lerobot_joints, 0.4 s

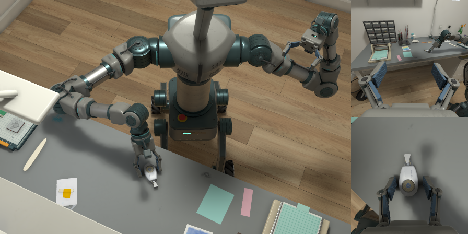R joints 112 57 -70 125 -106 84 49, 569 -193 19, 49 16 -85, 31 -95 0, 60. L joints 41 56 81 143 -54 90 18, 281 326 255, 78 -62 -7, -62 -78 -6, 96. Torso joints 68. Base. Camera 1230 -123 1361, -55 2 -84, 2 100 0
{"right_j1.pos": 111.5, "right_j2.pos": 56.9, "right_j3.pos": -70.4, "right_j4.pos": 125.4, "right_j5.pos": -106.2, "right_j6.pos": 83.9, "right_j7.pos": 49.1, "right_grip.pos": 63, "left_j1.pos": 41.1, "left_j2.pos": 55.8, "left_j3.pos": 81.3, "left_j4.pos": 142.8, "left_j5.pos": -54.4, "left_j6.pos": 89.7, "left_j7.pos": 17.5, "left_grip.pos": 100, "t1.pos": 68.4, "forward.pos": 0.0, "left.pos": 0.0, "turn_left.pos": 0.0}

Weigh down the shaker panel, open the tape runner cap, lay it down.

{"right_j1.pos": 111.6, "right_j2.pos": 56.8, "right_j3.pos": -70.4, "right_j4.pos": 125.3, "right_j5.pos": -106.1, "right_j6.pos": 84.1, "right_j7.pos": 49.0, "right_grip.pos": 6, "left_j1.pos": 41.1, "left_j2.pos": 55.8, "left_j3.pos": 81.3, "left_j4.pos": 142.8, "left_j5.pos": -54.4, "left_j6.pos": 89.7, "left_j7.pos": 17.5, "left_grip.pos": 100, "t1.pos": 68.4, "forward.pos": 0.0, "left.pos": -0.1, "turn_left.pos": 0.0}
